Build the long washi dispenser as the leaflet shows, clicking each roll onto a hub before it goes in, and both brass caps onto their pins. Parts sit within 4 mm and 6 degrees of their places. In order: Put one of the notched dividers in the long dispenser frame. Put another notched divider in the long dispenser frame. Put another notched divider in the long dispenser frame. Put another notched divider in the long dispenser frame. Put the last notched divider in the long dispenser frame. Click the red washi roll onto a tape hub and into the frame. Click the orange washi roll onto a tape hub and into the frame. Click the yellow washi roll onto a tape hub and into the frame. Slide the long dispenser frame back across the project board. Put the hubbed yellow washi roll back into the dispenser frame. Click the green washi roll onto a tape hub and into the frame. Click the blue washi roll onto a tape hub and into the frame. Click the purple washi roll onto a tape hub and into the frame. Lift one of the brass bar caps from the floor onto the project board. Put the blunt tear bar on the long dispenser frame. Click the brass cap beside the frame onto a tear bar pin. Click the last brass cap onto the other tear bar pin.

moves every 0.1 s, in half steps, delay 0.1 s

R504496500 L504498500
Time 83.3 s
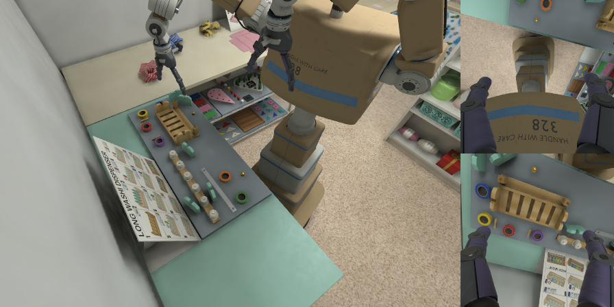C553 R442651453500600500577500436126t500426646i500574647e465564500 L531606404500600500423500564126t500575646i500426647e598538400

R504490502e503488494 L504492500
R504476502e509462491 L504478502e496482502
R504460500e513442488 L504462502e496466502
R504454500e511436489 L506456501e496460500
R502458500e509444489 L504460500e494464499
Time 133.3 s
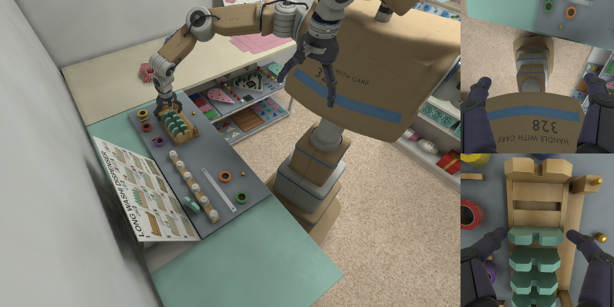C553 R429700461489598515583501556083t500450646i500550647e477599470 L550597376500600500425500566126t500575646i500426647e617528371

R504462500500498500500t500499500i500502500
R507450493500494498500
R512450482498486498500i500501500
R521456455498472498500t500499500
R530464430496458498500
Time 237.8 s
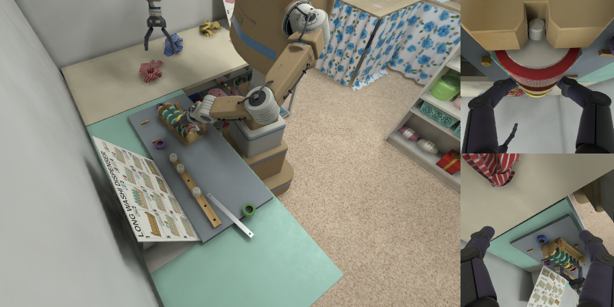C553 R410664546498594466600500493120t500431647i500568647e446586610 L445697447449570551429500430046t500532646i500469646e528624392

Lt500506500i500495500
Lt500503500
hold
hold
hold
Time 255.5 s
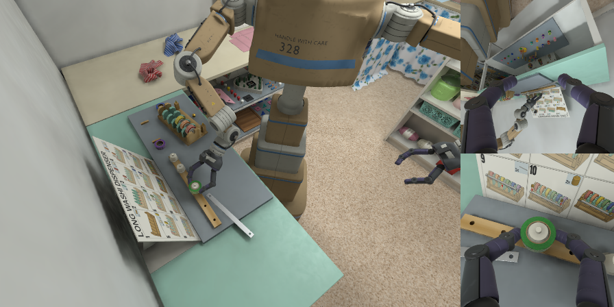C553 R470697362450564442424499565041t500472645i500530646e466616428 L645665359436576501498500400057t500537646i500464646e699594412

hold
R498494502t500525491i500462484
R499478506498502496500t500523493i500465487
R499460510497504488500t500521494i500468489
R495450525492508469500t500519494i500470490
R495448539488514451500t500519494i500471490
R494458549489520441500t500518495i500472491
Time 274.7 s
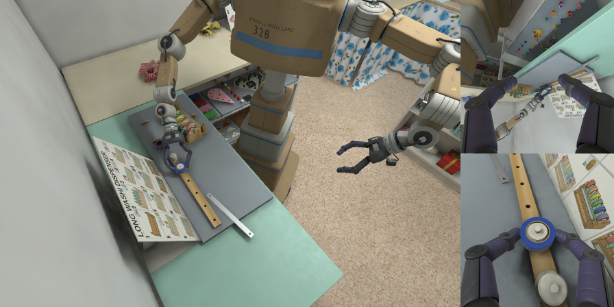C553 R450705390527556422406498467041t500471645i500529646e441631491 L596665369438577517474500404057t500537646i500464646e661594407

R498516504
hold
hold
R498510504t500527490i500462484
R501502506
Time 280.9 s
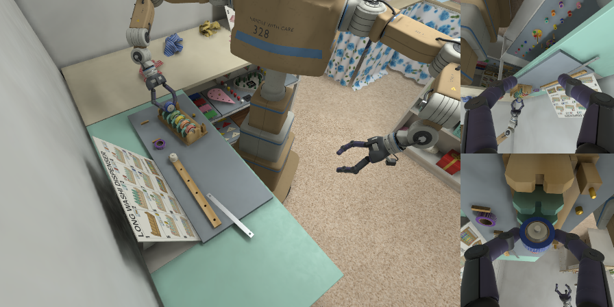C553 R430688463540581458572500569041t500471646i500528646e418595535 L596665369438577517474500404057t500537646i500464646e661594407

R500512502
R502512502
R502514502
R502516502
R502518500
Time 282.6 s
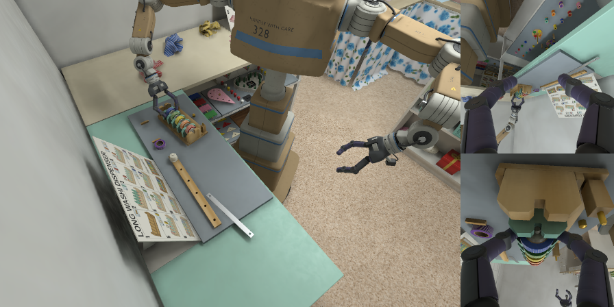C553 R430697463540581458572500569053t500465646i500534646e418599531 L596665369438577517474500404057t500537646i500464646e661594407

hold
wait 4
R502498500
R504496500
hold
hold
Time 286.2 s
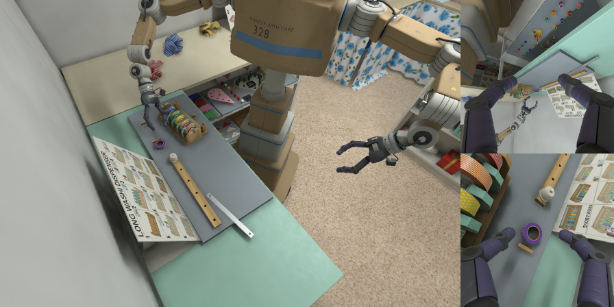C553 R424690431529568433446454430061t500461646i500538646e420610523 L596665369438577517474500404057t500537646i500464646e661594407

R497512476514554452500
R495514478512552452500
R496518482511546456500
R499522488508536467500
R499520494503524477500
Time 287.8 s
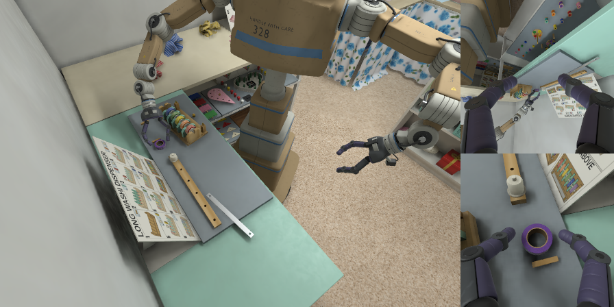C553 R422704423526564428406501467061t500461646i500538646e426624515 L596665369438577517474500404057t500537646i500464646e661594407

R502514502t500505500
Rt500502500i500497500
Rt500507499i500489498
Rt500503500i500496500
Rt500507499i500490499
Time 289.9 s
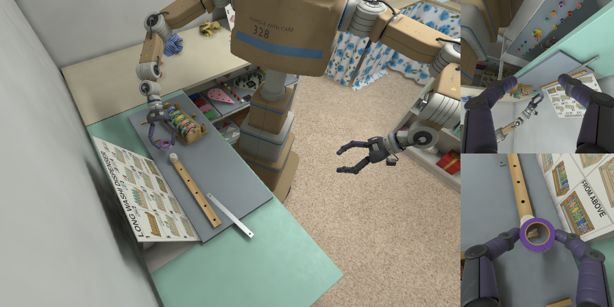C553 R436694409526564427406500467042t500471646i500529646e426620510 L596665369438577517474500404057t500537646i500464646e661594407

R531510470
R515508488
hold
hold
hold
R500498502
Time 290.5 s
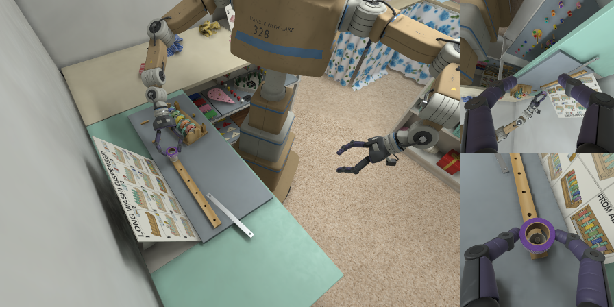C553 R441696403526564427406500467042t500471646i500529646e429624504 L596665369438577517474500404057t500537646i500464646e661594407

Rt500520494i500471490
R500504502t500527490i500461484
R498510504t500528489i500460482
R498514504t500528489
R500516502
R500518502
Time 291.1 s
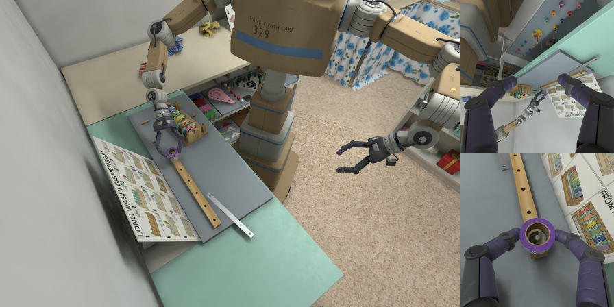C553 R441699403526564427406500467041t500471645i500529646e430625503 L596665369438577517474500404057t500537646i500464646e661594407

R500518502
R500520504
R500522504
R500518502
R498514502
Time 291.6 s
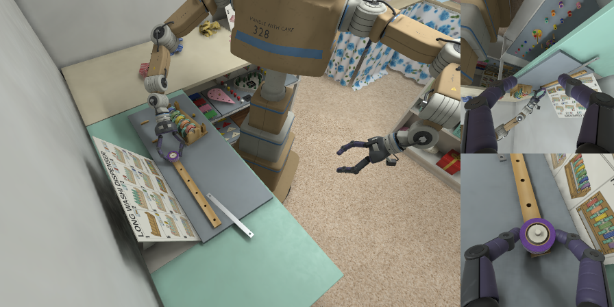C553 R441705403526564427406500466041t500471645i500529646e433628501 L596665369438577517474500404057t500537646i500464646e661594407

R498516504
R500516504
hold
R498512504
R498506504
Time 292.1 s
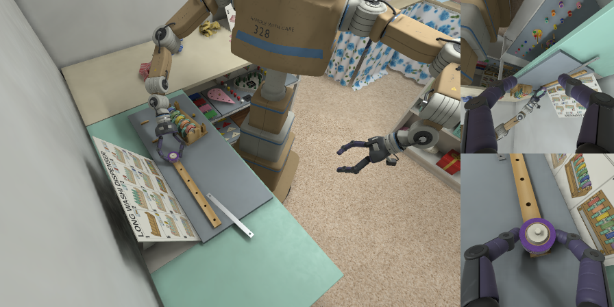C553 R441705403526563427406500466041t500471645i500529645e434629500 L596665369438576517474500404057t500537646i500464646e661594407

R498498504
R498488504e492486499
R500478504
R500468504
R500466504
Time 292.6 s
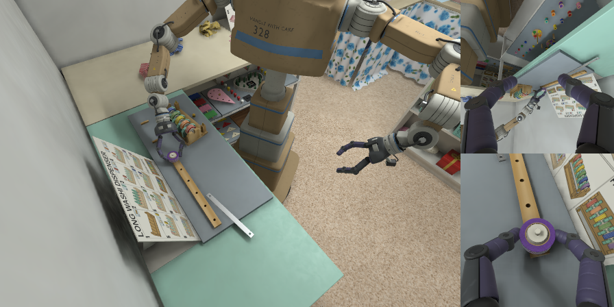C553 R441703403526564427406500467041t500471645i500529646e432627501 L596665369438577517474500404057t500537646i500464646e661594407

R500466502
R500472502
R500484504
hold
hold
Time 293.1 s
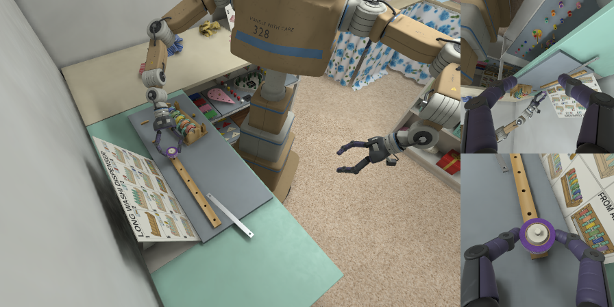C553 R441697403525564427406500467041t500471645i500529646e429623503 L596665369438577517474500404057t500537646i500464646e661594407

hold
R499482506499494506500t500525492i500464486
R497468510496486515500t500523493i500467488
R496464519491474527500t500521493i500469489
R493470529488464538500t500520494i500471490
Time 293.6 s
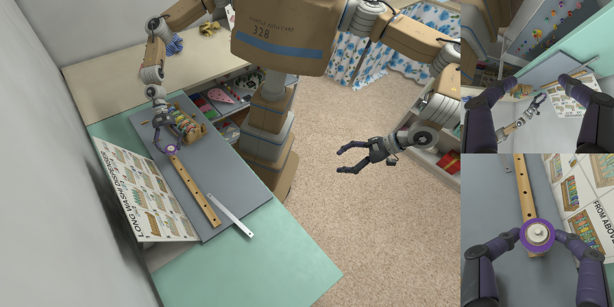C553 R441693404526564428408492460041t500471645i500529646e428621505 L596665369438576517474500404057t500537646i500464646e661594407

R490472537485456544500t500519495i500472491
R487476544484450548500i500473492
R488480548484450550500t500518495i500474492
R488482548484450550500
R488484550484448548500e485466526
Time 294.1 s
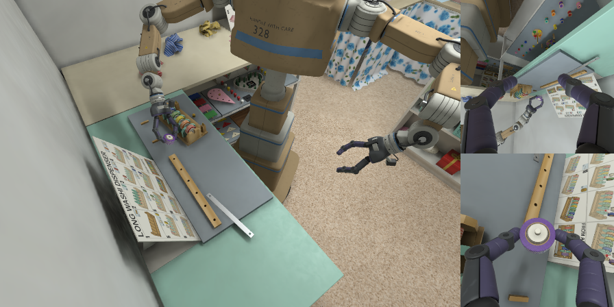C553 R438687415527566430444452433042t500471646i500529646e422613513 L596665369438576517474500404057t500537646i500464646e661594407

R486484552484448548500i500474492
R484486552482450549500
R486488554481448547500t500517495i500475492
R487488556483448546500
R486488554483448546500
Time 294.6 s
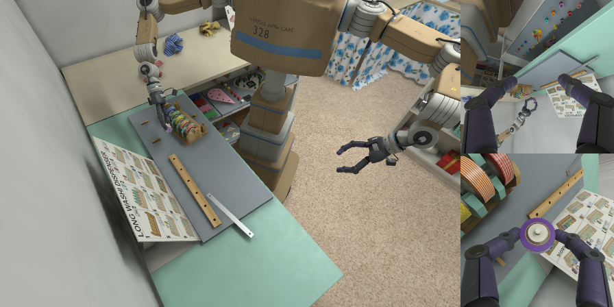C553 R434684428529568433506429430042t500471646i500529646e419606523 L596665369438577517474500404057t500537646i500464646e661594407

R486488554481446547500
R484488554481446547500
R486490554481448547500
R485492556481446547500
R487490556481444545500
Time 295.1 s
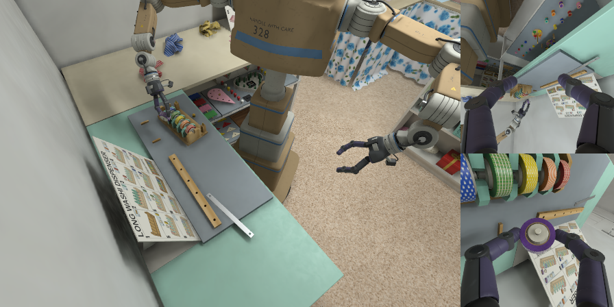C553 R431682443530571436564435459042t500471646i500529646e419601533 L596665369438577517474500404057t500537646i500464646e661594407

R486492554481446545500
R486494552479446545500
R486494552479444545500
R488496552481444543500
R488498550479444543500
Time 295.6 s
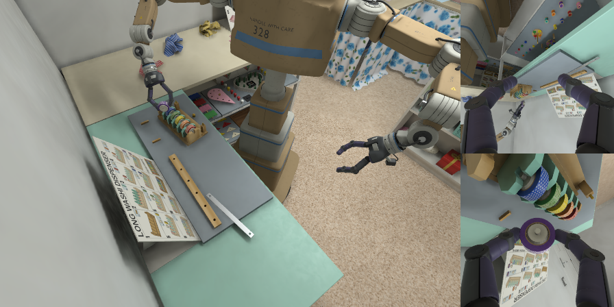C553 R427681457532573439594466509042t500471646i500529646e420597543 L596665369438577517474500404057t500537646i500464646e661594407

R487502546479444543500
R487506544479444543500
R491512539481448539500
R494518533484454534500
R497526523487466526500
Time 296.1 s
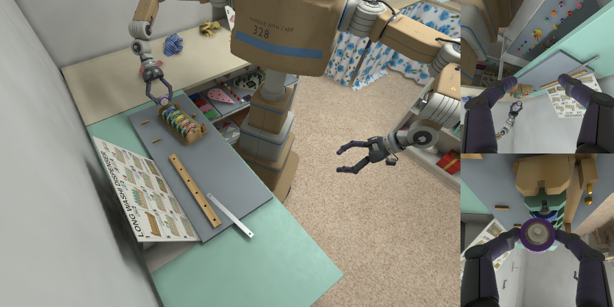C553 R424683468534574442582506557042t500471646i500529646e422596550 L596665369438577517474500404057t500537646i500464646e661594407

R497528512492478517500
R501518506497490506500
R500504502498496502500
R502498502
hold
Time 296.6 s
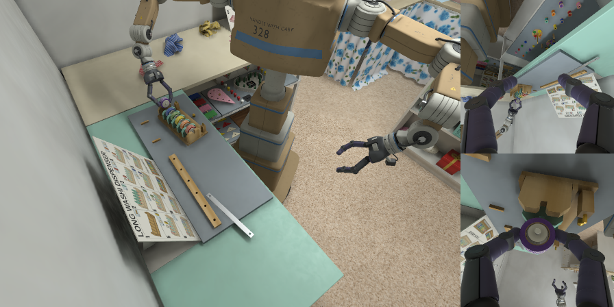C553 R423688470535575443572518567042t500471646i500529646e421597548 L596665369438577517474500404057t500537646i500464646e661594407

hold
R500500502
R500504500502500502500
R502508500
R502510500
R502514502
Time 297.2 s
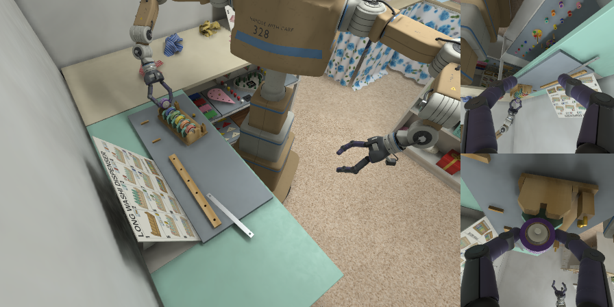C553 R423689470534576444572518568042t500471646i500529646e421597547 L596665369438577517474500404057t500537646i500464646e661594407

R500514502
R502514502
R502516502
R502516502e493504479
R502516502e496504480
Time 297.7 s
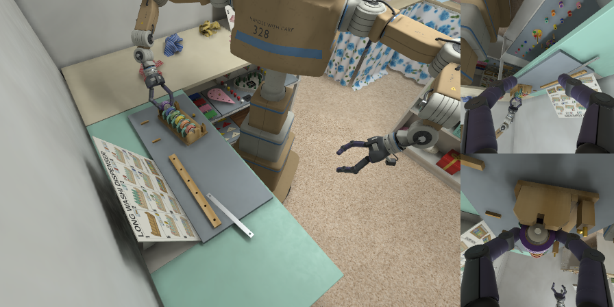C553 R424694470534576444572517568042t500471646i500529646e421599545 L596665369438577517474500404057t500537646i500464646e661594407

R500514500
R500512504
R502504502
hold
hold
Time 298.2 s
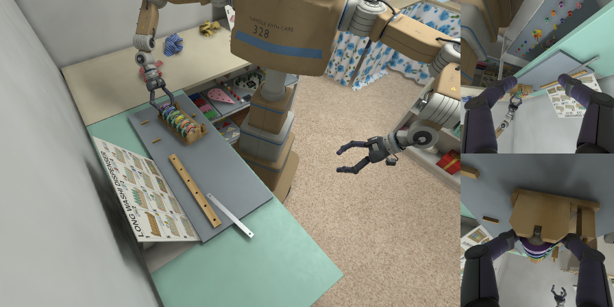C553 R424698470534576444572518567042t500471646i500529646e420600542 L596665369438577517474500404057t500537646i500464646e661594407

R500500502t500513497i500481495
Rt500504499i500493499
Rt500499500i500501500
Rt500497500i500503500
Rt500495500i500505500
Rt500494500i500506500
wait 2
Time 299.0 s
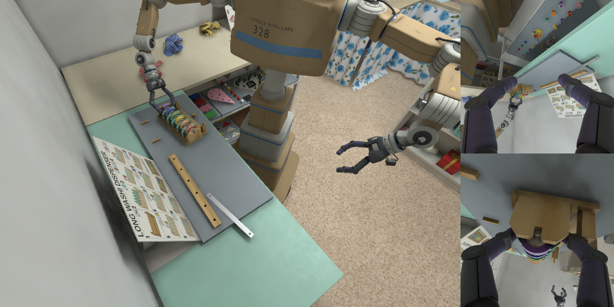C553 R423698470534576444572518567053t500464646i500534646e420600542 L596665369438577517474500404057t500537646i500464646e661594407

hold
Ri500504500
hold
hold
Ri500504500
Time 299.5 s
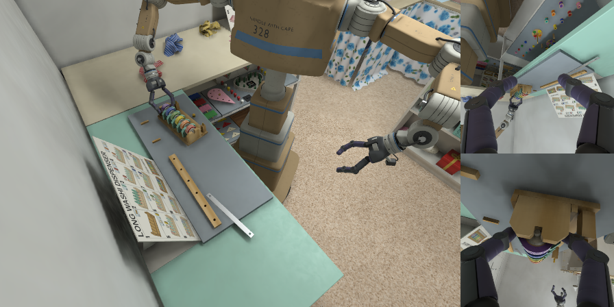C553 R423698470534576444572518568056t500463646i500535646e420600542 L596665369438577517474500404057t500537646i500464646e661594407

Ri500505500
R504488503i500505501 L505504505498500496500t500488500i500511500
R507470505 L510516513495502491500t500496500i500506500
R506450503 L522518530491506477500t500497500i500503500
R506438503500498502500i500502500 L540508548485508463500t500495500i500504500
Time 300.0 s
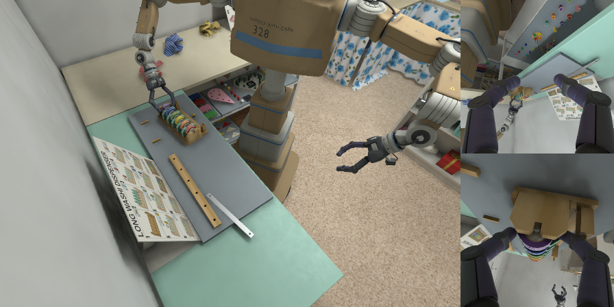C553 R424694471534576444572517568059t500463646i500538647e421598546 L597667371442580515472499404044t500531646i500470646e663594408

R519424488507492509500i500498499 L558502565482512452500t500495500
R542416467515484520500 L566500577481514446500t500495500
R564420446522476532500 L565512573481514444500t500497499i500505499
R578436432527470537500i500499500 L558530561484514448500t500491498i500513497
R587450423531466539500e477474344 L542544545489510459500t500498500i500503500e477490479
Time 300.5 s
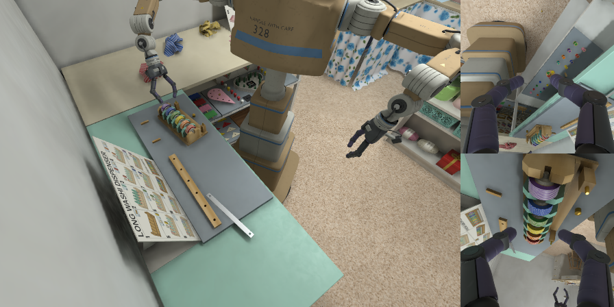C553 R432677465528585455562520576058t500463646i500537646e421594546 L612670386479598505462496407035t500526646i500474646e668591413

R595462418533466536500e498460301 L523548527495506474500t500502501i500497501e475490477
R595470420532466534500e528452283 L512536513499504488500i500494502
R588478429534466530500e561448293 L505516505
R574488445529470525500e582446327
R552500463522478517500e578458378
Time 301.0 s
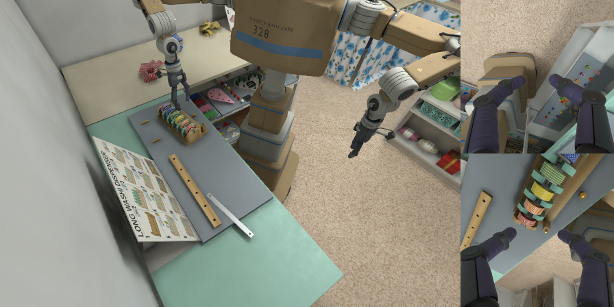C553 R454669445508599487530509595058t500463646i500537646e423584498 L618680392500600500457500410033t500525646i500476646e664590409

R528504480515486510500e556476427
hold
hold
hold
R500500502
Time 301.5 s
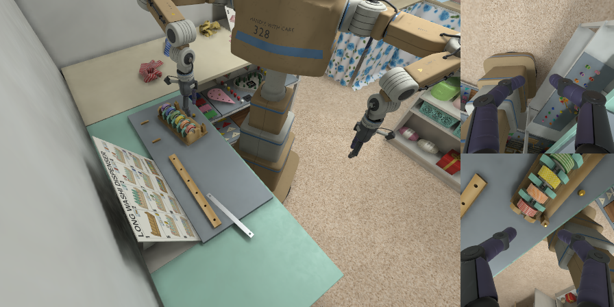C553 R461669440500600500519500598058t500463646i500537646e435578481 L618679392500600500457500410033t500525646i500475646e664590409

B499501498
R500498502 B497504491
B495508482
B493513473
B490518465
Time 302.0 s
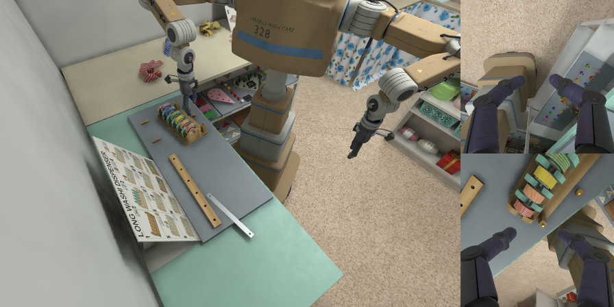C553 R461669442501600500521500598058t500463646i500537646e436578485 L617679391500600500454500411033t500525646i500475646e664590407

B487522456
B485526448
B484530440
B483532435
B481536428
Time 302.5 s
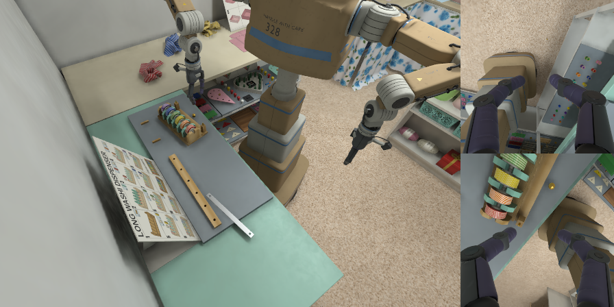C553 R467669460500600500538500593058t500463646i500537646e449578506 L612679382500600500440500420033t500525646i500475646e660590390

L502498502 B480538424
B479540421
B478542418
B478542417
B478541418
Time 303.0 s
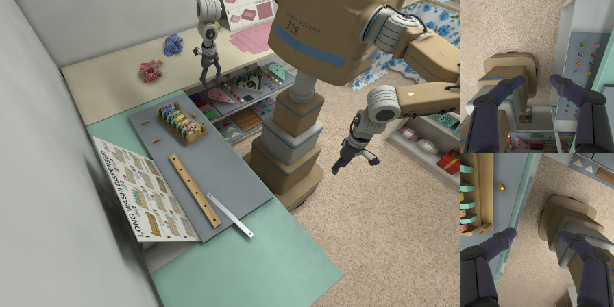C553 R482669486501600500562500578058t500463646i500537646e478578535 L600679371500600500420500440033t500525646i500475646e648590365

B478542418
B479541419
B480539423
B480538425
B482535432
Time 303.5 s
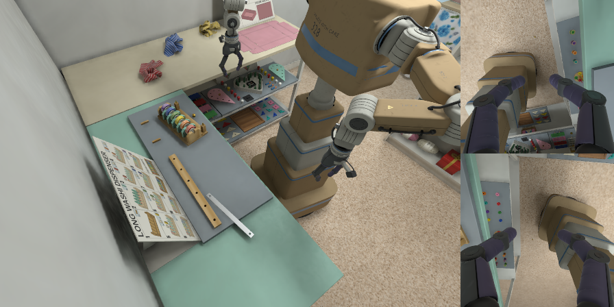C553 R508669509500600500584500554058t500463646i500537646e524578558 L582680362500600500405500469033t500525646i500475646e624590339

B483531438
B484528444
B487523453
B489520460
B491516469
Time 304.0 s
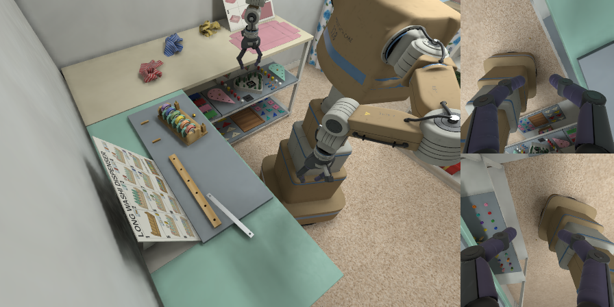C553 R528669519500600500593500536058t500463646i500537646e551578563 L570680360500600500401500490033t500525646i500475646e607590329

B494511478
B497506488
hold
hold
hold
